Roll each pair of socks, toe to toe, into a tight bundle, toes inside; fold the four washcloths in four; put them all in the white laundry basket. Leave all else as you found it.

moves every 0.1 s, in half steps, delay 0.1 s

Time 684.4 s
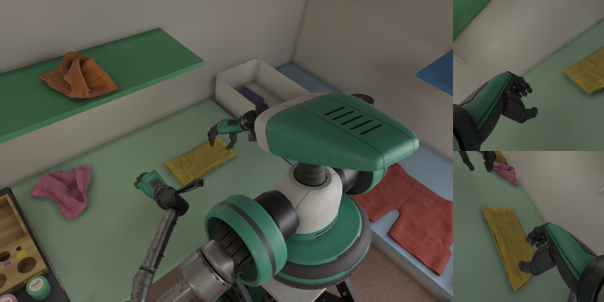C546 R514734481483598503402483513048t515515625i521578625m504578626r487579622l472581609e631678477 L457733423477592533559540430035t515478624i521428626m504428626r487427622l472426609e465704306

R473498498499470493500 L451496471497488506500m500499500r500499500l500499500
R475502496500470494500 L453498470500490506500
R476504495500468494500t500499500r500501500l501501500 L453500470503492506500t500501500i500499500e490448474
R479506498503470494500 L454500469504494504500e490442474
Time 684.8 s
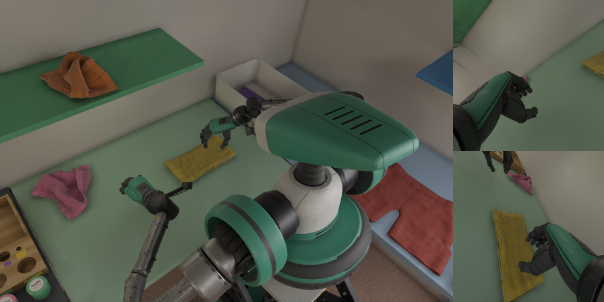C546 R509735480488599499401488490049t515515625i521579625m504579626r487579622l472581609e623679480 L446733417471591530562542434036t515478624i521428626m504427626r487427622l472425609e464697301

R480508496503470494500 L454500469504494504500l500499500e492442477
R480510496502470496500 L454502469504494504500e492440483
R480508496502470496500i500501500m500501500 L454500469504492504500t500501500i500499500m500499500r500499500e491436487
R480512496503470494500 L457502469504492504500e487430495
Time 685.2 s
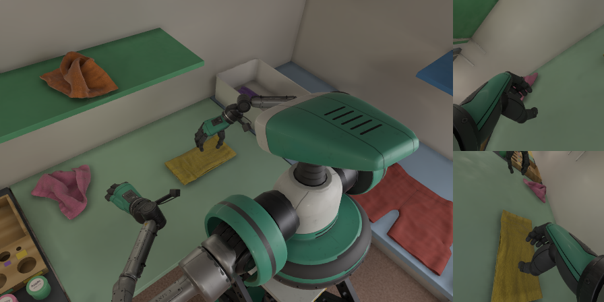C546 R504736479492600498406492468050t515514625i521579625m504579626r487580622l473582609e614680481 L436733410467589532563546438037t515479624i521427626m504427626r487426622l472424609e462684296

R479510495503468494500 L457502469505494506500l500499500
R479510495503470494500 L456502467504494504500
R482510495503470494500t500499500r500501500 L454502469504494504500t500501500
R483512497503470494500 L456502470504494504500
